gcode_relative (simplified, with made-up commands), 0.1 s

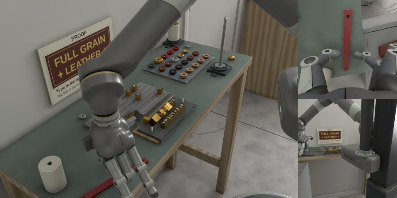R 574 344 29, -2 2 -100, -81 59 2, 31, tips 0 -29 158, 30 121 160, 0 26 160, -30 122 159. Base. Camera 333 833 631, 23 -79 -57, -97 -26 -3

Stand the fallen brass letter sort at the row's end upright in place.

G91 G1 X0.4 Y-10.6 Z5.4 A-0.3 B0.0 C-2.8 S31.1
